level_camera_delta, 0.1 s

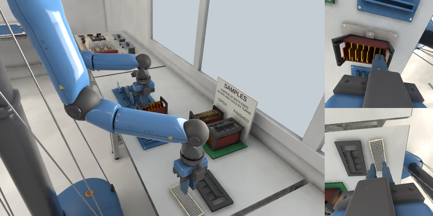R 94 596 458, 0 100 0, -86 0 -52, 20. L -80 585 937, 0 100 0, -91 0 -42, 2. Base. Camera 1478, 1 54 84, 100 -2 0

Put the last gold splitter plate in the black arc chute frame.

R500500500 L500501500500500500499 B500500500
